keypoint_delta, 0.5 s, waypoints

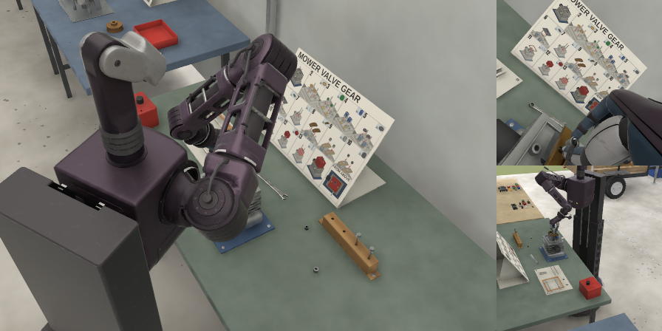R -56 875 917, 4 100 4, 86 -6 50, 2, tips 13 28 104, 13 50 105, 5 37 56, -8 34 50, -18 34 45. Base. Camera 1080, 1 70 71, 100 -1 0

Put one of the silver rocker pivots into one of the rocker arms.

R500502500505499502497500497t500507498i501494498m500500501r500500500l500500501
